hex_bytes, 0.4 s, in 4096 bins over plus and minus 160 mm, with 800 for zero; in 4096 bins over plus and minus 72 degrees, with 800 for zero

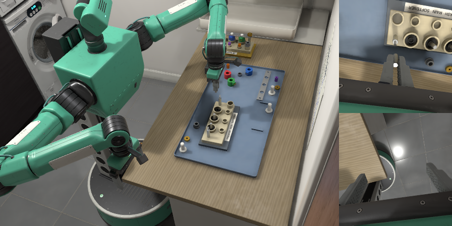R -237 915 624, 0 100 0, -50 0 -87, 110. L 89 1010 1102, 0 100 1, -37 0 -93, 8. Base. Camera 1161, -8 72 69, 99 12 0

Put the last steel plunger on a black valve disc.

8008068028008008000008B19A4A1C800800800FF0800800800
